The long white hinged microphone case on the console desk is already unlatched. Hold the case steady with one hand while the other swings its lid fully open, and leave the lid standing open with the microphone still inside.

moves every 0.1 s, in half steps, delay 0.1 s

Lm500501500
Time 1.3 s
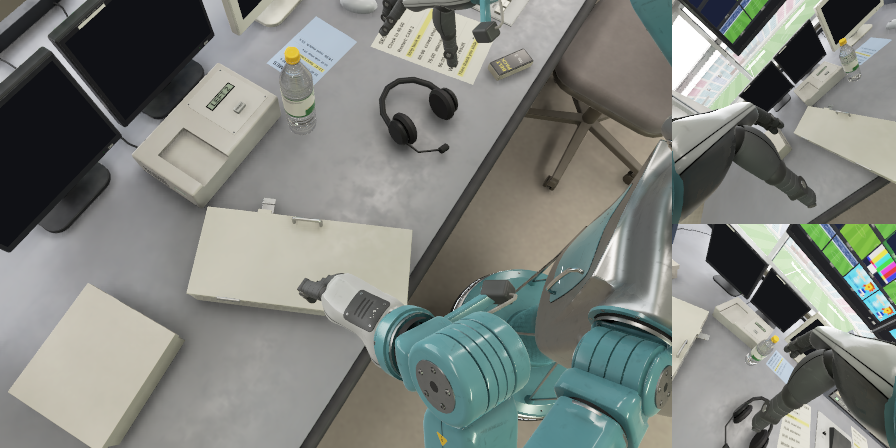C570 R529642377500600500417500556096t515488623i521606624m504606625e607623400 L504642273500600500583500444096t515512623i521394624m504394625e537642207

R501512498497500503500t500501500 L497508512499504502500t500494501i500506501m500506500
R502534495493502506500t500511503i500493502m500496501 L493520530495510506500t500489501i500511501m500512500
R505560494489506510500t500502501i500498501m500497500 L487538553491518511500t500488501i500512501m500512500
R506584492484508515500t500509502i500496501m500497500 L480552572489526515500t500487500i500512500m500512500
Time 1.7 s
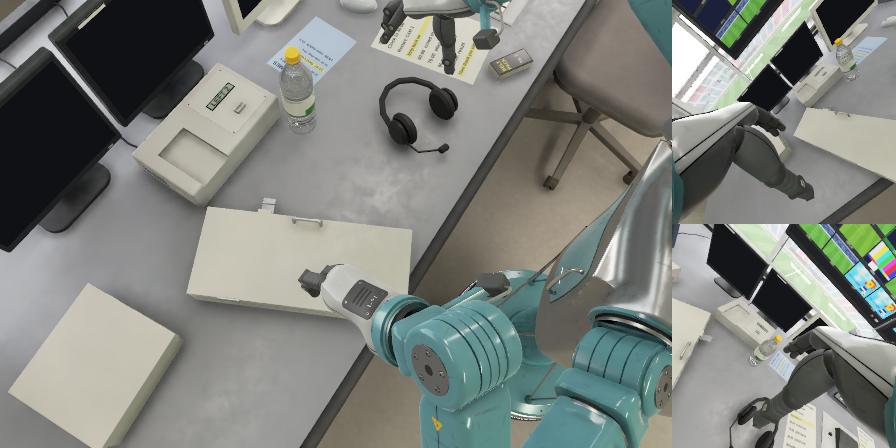C570 R529647376497600497418499557095t515493625i521602625m504604626e607625402 L503645277497600498580501440086t515504624i521403626m504403625e536642208

R508598488481508518500t500518502i500491502m500495500 L478562582488530517500t500488500i500511500m500512500
R509602484478508519500t500501501i500498501m500499500e522562549 L477564584487532518500t500488500i500511500m500512500
R512600483478508519500t500492498i500503499 L478566582487532518500t500488500i500511500m500512500
R512600483481508518500 L479566580487532518500t500499500i500500499m500501500
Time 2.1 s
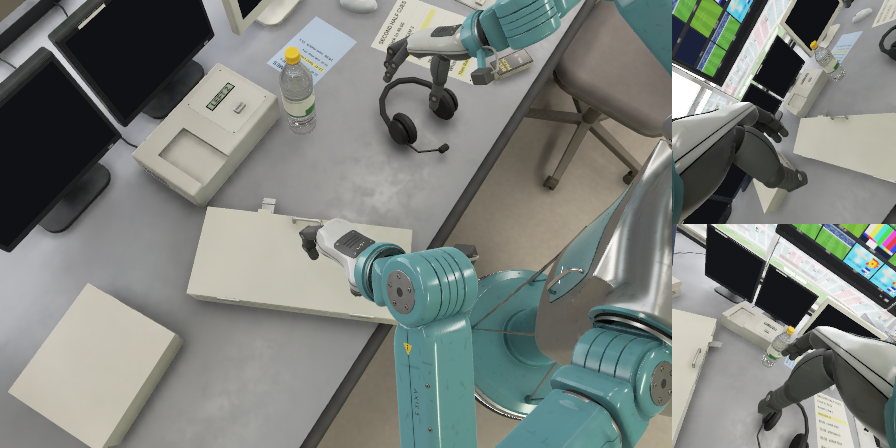C570 R531668373483597484422497562084t515501626i521598627m504601626e611637413 L498658294483598490564503424057t515489624i521417626m504417625e531642214

R510602483479508517500 L479570580487532518500t500490499i500506499m500503499
R511602481479508517500 L479572580487532518500t500499500i500503500m500503500
R512600479480508520500e515574520 L480572579489532519500t500496500i500505500m500505500e472504547
R513600477480508520500 L479574576489532519500t500499500i500503500m500504500e475504550
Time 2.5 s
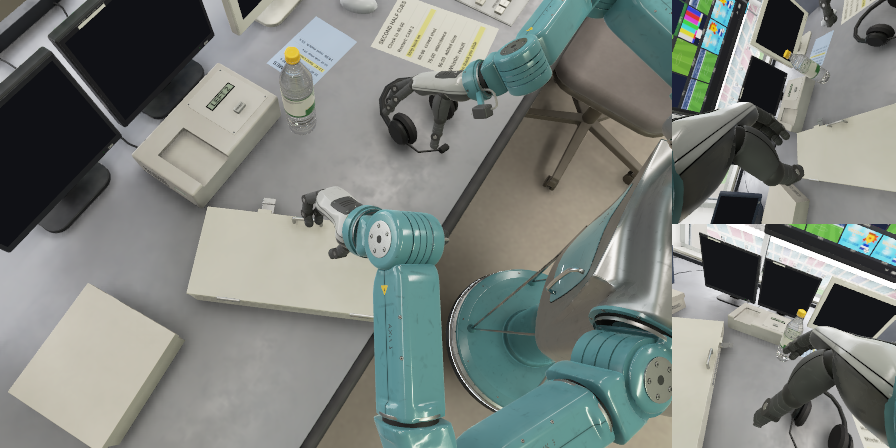C570 R533689368469591471426496567095t515492624i521602625m504602626e614653419 L493672311468594486544502410045t515483624i521423625m504422625e525642224

R512598474479508517500 L480576572487532518500t501486498i500508499m500503499
R512598474479508517500 L481578571487532518500t500499500i500501500m500501500
R513600471481508518500 L481582566487532518500t500491499i500506500m500504500
R514598469480510520500e519594487 L482586564487532518500t499505501i500497501m500500501
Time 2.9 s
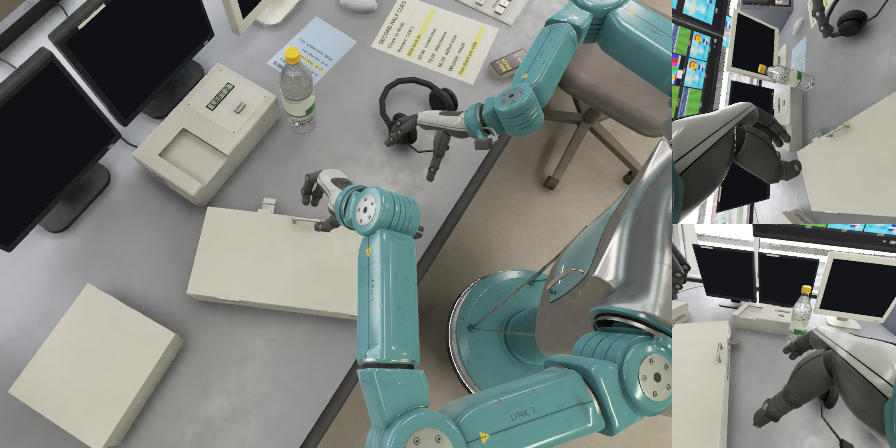C570 R535713362454579460431497573095t515492624i521602625m504602626e619676421 L487691328451586487519496402034t516476624i521428625m504426625e518646239

R514596465480510520500e520592480 L484590559487532518500
R513594462480508520500e523594473 L486594551489532519500
R511586461483506519500e524588467 L489590539490528517500t500503500
R508574462484506515500e520576465 L492582527491524516500
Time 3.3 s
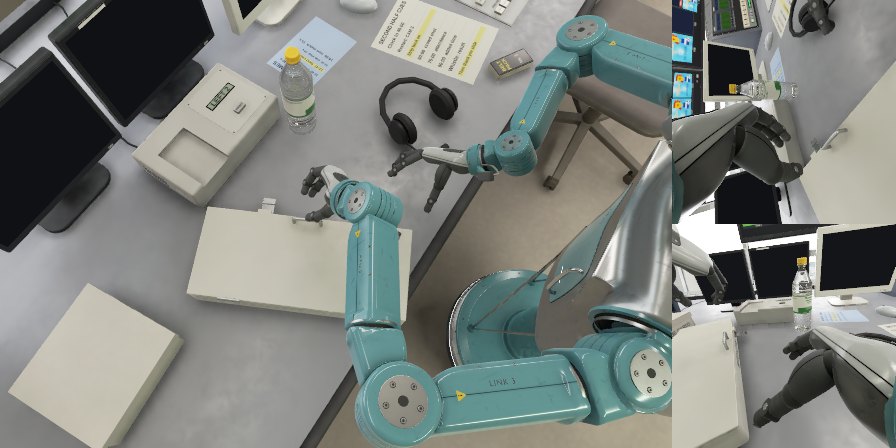C570 R537730354442567453436499577095t515492624i521602625m504602626e622691417 L484708338439579491500489401039t515480624i521426626m504426626e516651247

R506556468488506512500e515558467 L495566515492520512500
R503540473491504509500e510542474 L497550507494516508500
R503524484495502506500 L497530501496510505500
R501510494 L500512500
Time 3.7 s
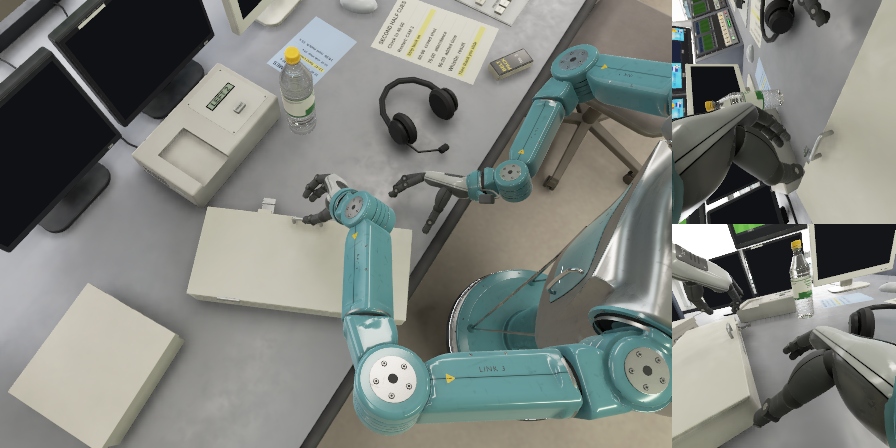C570 R538741348436558450439500579095t515492624i521602625m504602626e626704410 L483721341432574495488483402040t515481624i521426626m504426626e515657252

hold
hold
R499500497t500501500i500499500 L500502500t500499500i500501500m500501500
R497506488t500505500i500494500m500496500 L496512498t500495500i500506500m500505500
R494512475t500505500 L495522496
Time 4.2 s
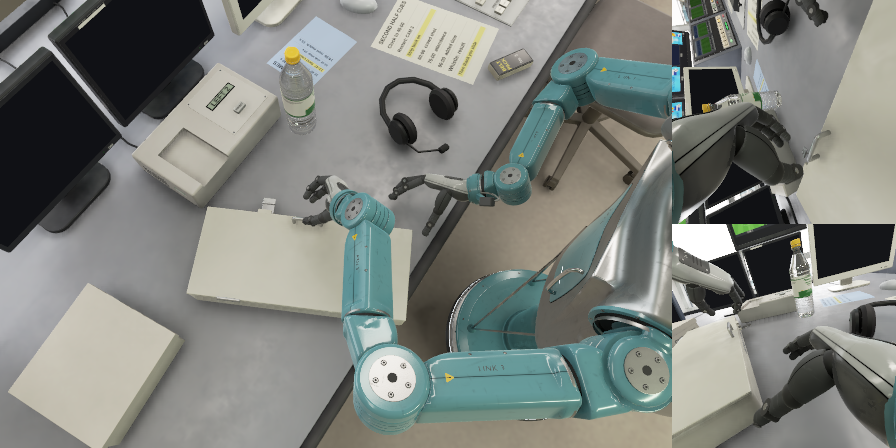C570 R538741347435557450439500579094t515493624i521601625m504602626e625706408 L483722342432573496487482402039t515480624i521426626m504426626e515659252

R491518461500502500500t500505500i500495500m500496500 L494534495t500495500i500506500m500506500
R491520452t500505500i500495500m500496500 L491540496t500496500i500506500m500506500
R488518455t500505500i500495500m500496500 L491538496t500496500i500506500m500506500
R488516464t500505500i500495500m500496500e491526461 L493532497t500496500i500506500m500506500
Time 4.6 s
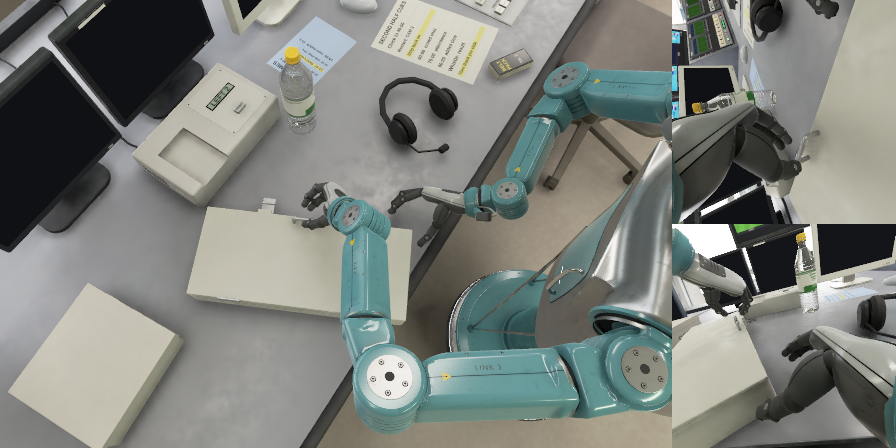C570 R536745339435557450439500579082t515499624i521594625m504597626e623710403 L482728341432573496487482402027t515475624i521433626m504433626e515662252

R488510473t500505500i500495500m500495500e496520470 L494524499t500496500i500506500m500506500
R489504482t500505500i500495500m500495500 L496518500t500496500i500506500m500506500
R493502490t500505500i500495500m500495500 L498510499t500496500i500506500m500506500
R497500497t500504500i500495500m500495500 Lt500495500i500507500m500506500
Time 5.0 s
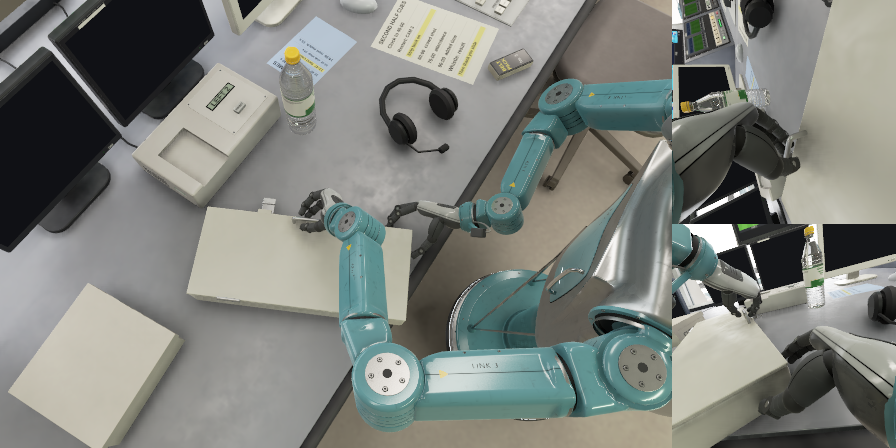C570 R533747333435557450439500580070t515505624i521587625m504591626e621714396 L480733340432573496487482402015t515470624i521441626m504440626e515665253

R500500500t499500500i500499500m500495500 Lt500495500i500507500m500506500
Rt500499500m500495500 Lt500495500m500506499
Rm500495500 Lt500495500m500501499
Rm500495500 Lt500495500
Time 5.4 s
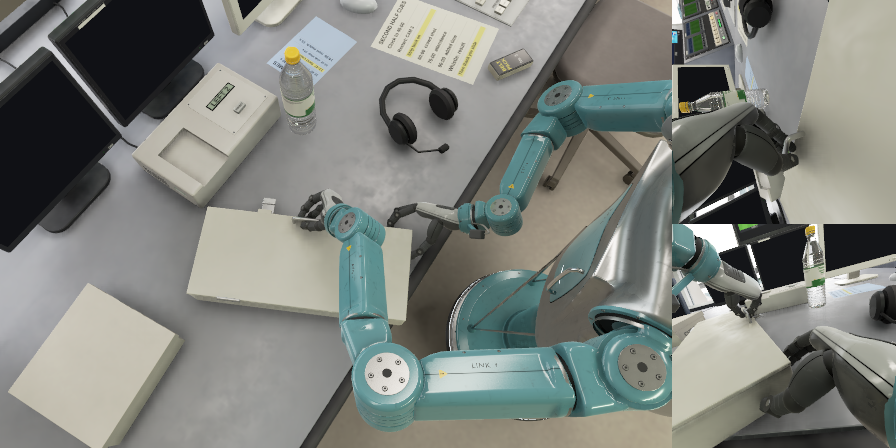C570 R533747333435557450439500580065t515506624i521586625m504585626e621714396 L481734340432573496487482402002t515465624i521448626m504447626e515665253

Rm500495500 Lt500498499i500502499m500502499
Rm500495500 Lt500497499i500504499m500504499
Rm500494500
Rm500494500 Lt500497499
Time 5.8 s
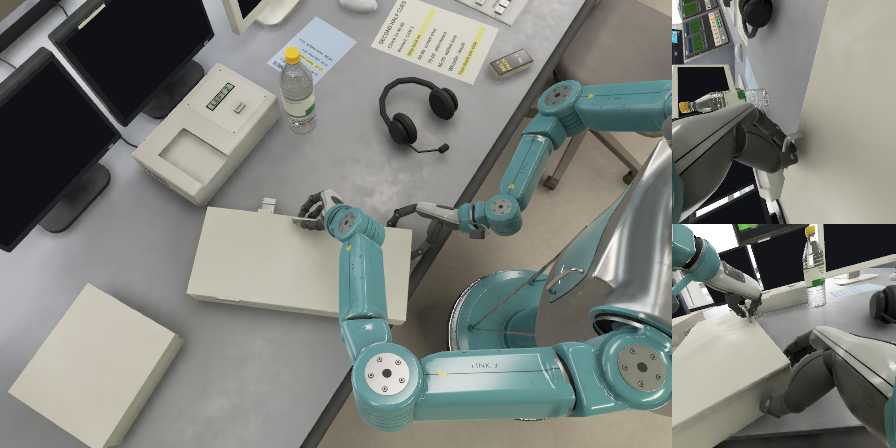C570 R533747333435557450439500580062t515506624i521586625m504579626e621714396 L481734340432573496487482402000t515463624i521451625m504446626e515665253

Rt500503500i500498500m500499499
R497500501t500506500i500496500m500499499 Lt500496499
hold
Rt501506500i500496500m500498500
R498500504t501507500
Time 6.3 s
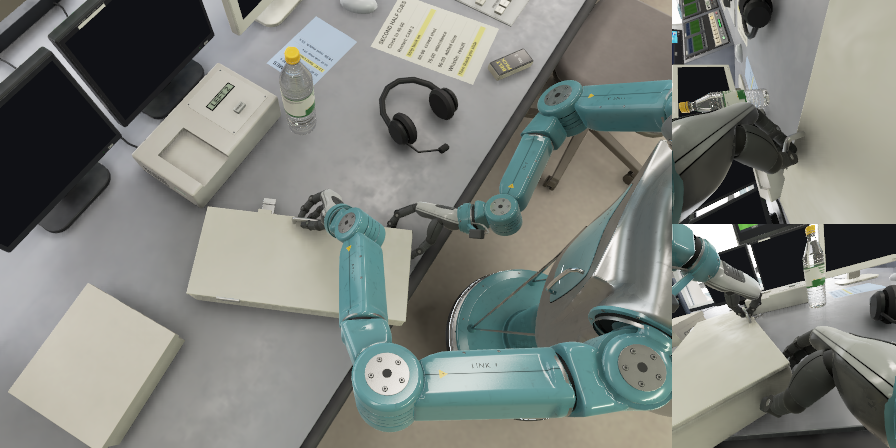C570 R533747333435557450439500579058t515507624i521584625m504576625e621714396 L481734340432573496487482402000t515463624i521451625m504447626e515665253

hold
hold
L499492497504500500500t500494498i499504499m500504499
L498484495510500498500t501490497i499506498m500505498
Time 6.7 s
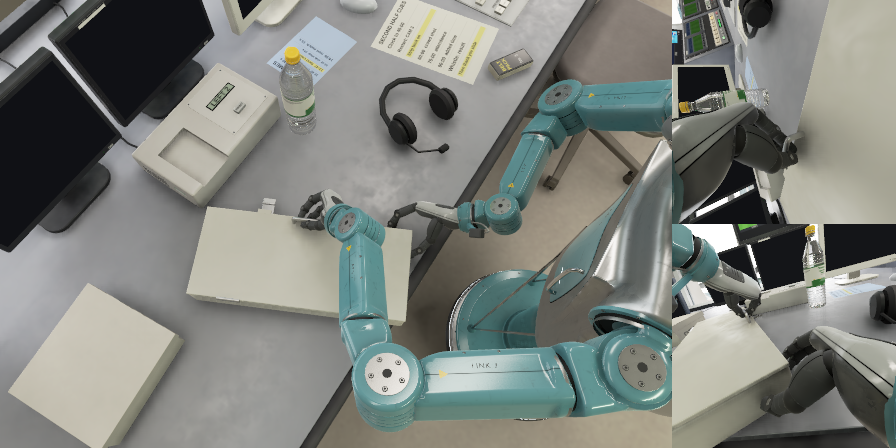C570 R533747333435557450439500579056t514508624i521582625m504575625e621714396 L481734340432573496487482402000t515463625i521451625m504447626e515665253

R498500499t501507500i500497500m500498500 L500472491517500497500i499507497
L499460487523500497500t501489496i499507497e505492454
L497450481528500495500t501488496i499507497m501505497
L497444477533500495500
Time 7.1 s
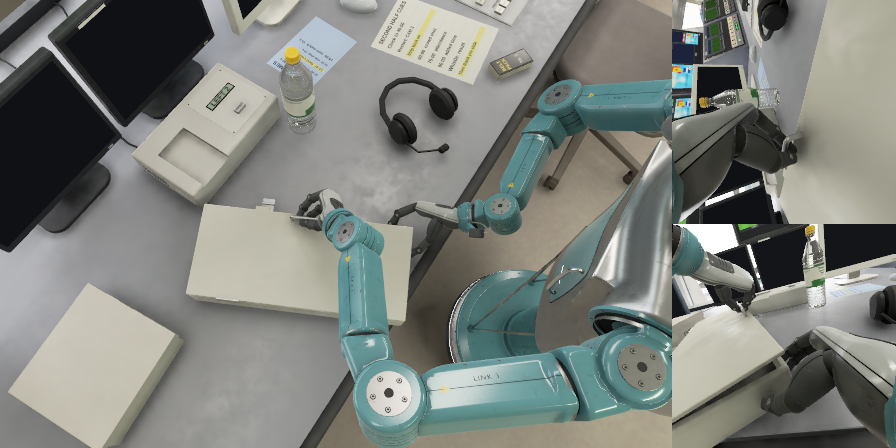C570 R533747333435557450439500579054t514509624i521582625m504574625e621714396 L480728339433574504487494401000t515462624i521452625m504448626e515665246

L495440472537500497500
L495440467537500497500t502493498i500505498m500503499
L494442460536500494500
L494446455536500494500
